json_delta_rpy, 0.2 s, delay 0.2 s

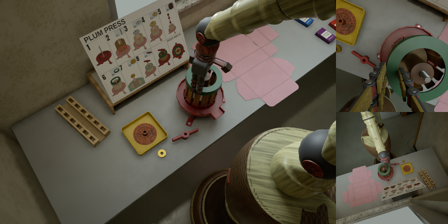R 386 -265 1004, -1 1 -100, -26 -97 0, 23. Base. Camera 399 301 1831, 8 -46 -88, -98 -21 2

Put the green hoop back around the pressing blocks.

{"arm": {"position": {"x": 0.3, "y": -0.3, "z": -5.7}, "grip": 0.11}}
